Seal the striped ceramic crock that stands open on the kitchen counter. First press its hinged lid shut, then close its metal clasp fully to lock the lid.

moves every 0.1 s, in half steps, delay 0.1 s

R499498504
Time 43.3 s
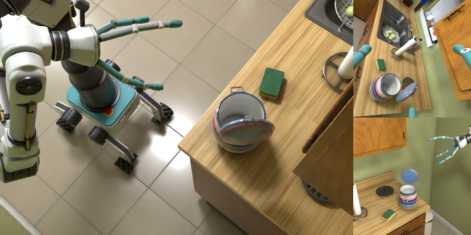C570 R477714368587543524540468414175t500404700i583548700m417548700e384757316

R509504503499504504500t500506500i495497500m505497500
R523514499497508509500t500512500i490494500m510494500
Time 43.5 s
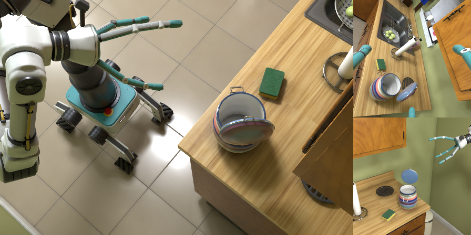C570 R477714368587543524540469414175t500404700i583548700m417548700e384757316

R547528496495516518500t500512500i490494500m510494500
R571542492494522527500t500511500i491495500m509495500
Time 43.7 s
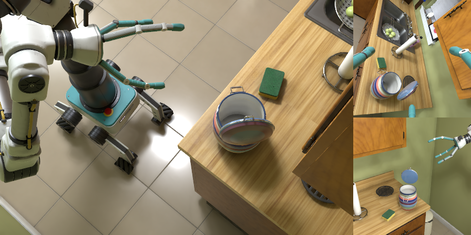C570 R479715367586546522538469413160t500414700i575543700m425543700e385756316

R589554489493530536500t500511500i490495500m510495500
R598562486489534539500t500511500i491495500m509495500
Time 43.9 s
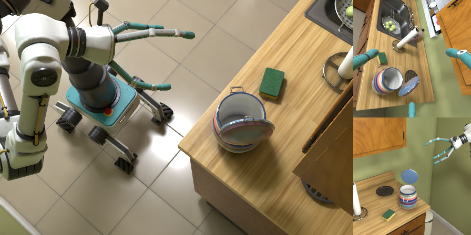C570 R485720366583553515535471411147t500421700i569540700m431540700e388753317

R603566486487536540500t500511500i491495500m509495500
R605566486487538540500t500511500i491494500m509494500e572432534
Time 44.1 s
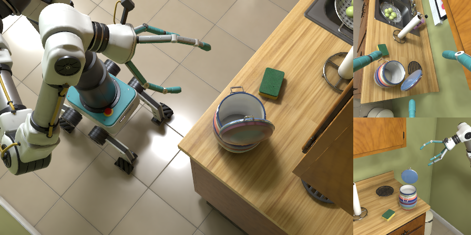C570 R493726364577563506530472409132t500429700i563536700m437536700e394748319

R604568484487538538500t500511500i491494500m509494500e572428540
R604568484487540538500t500510500i490494500m510494500e570418547
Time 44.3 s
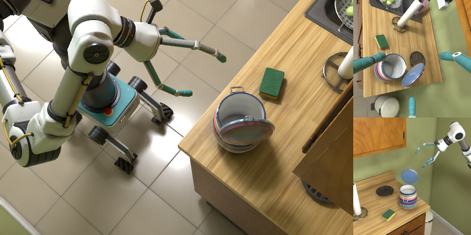C570 R501732362570572496524472407117t500436700i557533700m443533700e401743323

R603568482486540536500t500505500e578428559
R601566483486540534500t500517498i478488498m521488498
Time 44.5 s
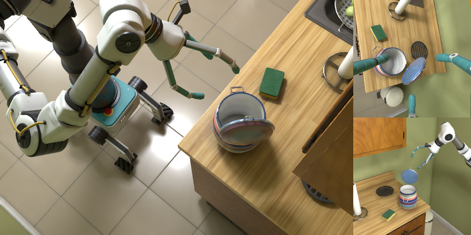C570 R509739360560579486517471406103t500443700i551529700m449529700e407736326

R594560485484536530500t500501500i499500500m501500500
R580552489487530525500
